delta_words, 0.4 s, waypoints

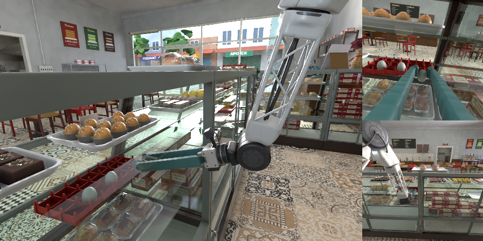R -151 340 662, -87 29 40, 42 0 91, 38. Camera 398, 0 25 97, 100 2 0

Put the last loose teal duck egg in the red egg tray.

R left 24 up 17 away 6 ccw 5 tipleft 2 close 6
